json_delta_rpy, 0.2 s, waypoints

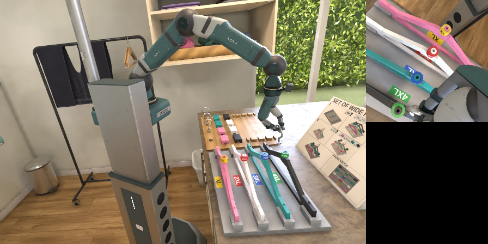R 108 -608 238, 19 -56 -81, -25 77 -59, 0, tips 15 39 125, 21 50 125, 4 48 125. Base. Camera -671 -659 603, 78 48 -39, 48 -87 -10

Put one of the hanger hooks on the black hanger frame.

{"arm": {"position": {"x": -12.0, "y": -20.3, "z": -7.5}, "rotation": {"roll": -0.7, "pitch": -0.2, "yaw": -3.9}, "thumb": {"thumb_x": 0.6, "thumb_y": 3.9, "thumb_z": -1.0}, "index": {"index_x": -0.4, "index_y": -2.7, "index_z": -0.6}, "middle": {"middle_x": 0.0, "middle_y": -0.6, "middle_z": -0.7}}}
